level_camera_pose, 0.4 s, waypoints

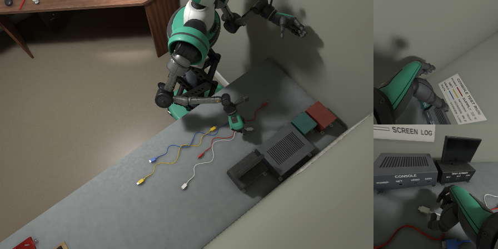R 254 1419 561, 49 87 4, 8 0 -100, 19, tips 17 23 106, 17 70 108, 6 43 74, -10 40 66, -21 39 59. L 452 1028 879, 20 12 -97, -97 -11 -22, 96, tips 15 12 123, 21 -106 124, 4 -106 125, -13 -107 122, -28 -104 102. Base. Camera 1465, -5 92 38, 100 6 0
R563855390549587504508500400019t500500500i500500500m500500500r500500500l500500500 L613757470520512403403489478096t500500500i500500500m500500500r500500500l500500500 B500500500

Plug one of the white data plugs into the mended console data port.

R571866391549587503507500400019
